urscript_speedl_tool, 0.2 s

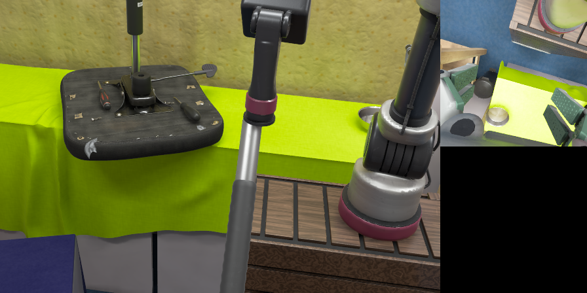R 549 470 1137, 0 100 0, -99 0 12, 112. Camera 830, 3 53 85, 100 -6 0

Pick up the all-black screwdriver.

speedl(in_tool([-0.001, -0.001, 0.002, 0.00, 0.00, 0.00]), a=5)
rq_move(0)
